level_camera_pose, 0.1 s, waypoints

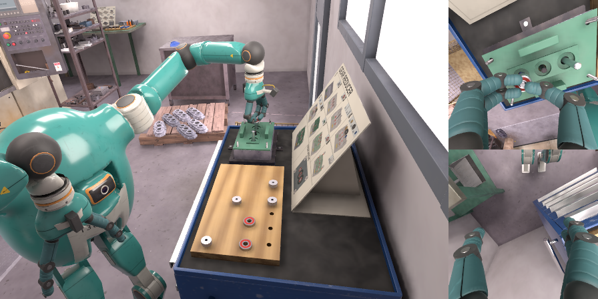R -305 461 388, 0 100 0, 60 0 80, 126, tips 0 -75 146, 12 74 147, -12 74 147. L 70 485 961, 1 100 0, -57 0 -82, 3, tips 0 11 128, 12 -9 129, -12 -9 129. Base. Camera 1534, -4 52 85, 100 8 0
R424615347500600500560500580126t500500500i500500500m500500500 L518621490501600500443500418003t500500500i500500500m500500500 B500500500

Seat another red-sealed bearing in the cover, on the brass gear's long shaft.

R424615347500600500559500580126 L518627490499600500443500418009t500503503i500496504m500497503
